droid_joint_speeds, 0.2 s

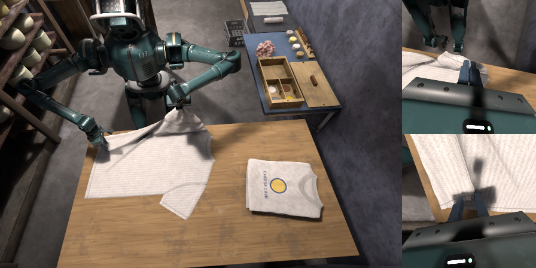R joints 91 54 -113 115 -100 69 -40, 394 -229 62, 1 0 -100, 98 22 1, 27. L joints 110 55 -104 118 -54 100 -118, 296 220 245, -48 1 -88, 2 100 0, 4. Torso joints 406. Base. Camera 983 295 1060, -52 2 -85, 7 100 -3

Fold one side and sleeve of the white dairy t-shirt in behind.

[-0.08, -0.01, -0.03, -0.07, -0.06, -0.07, -0.03, 0.76, 0.00, 0.00, 0.00, 0.00, 0.00, 0.00, 0.00, 0.95, 0.000, 0.000, 0.000, 0.00]
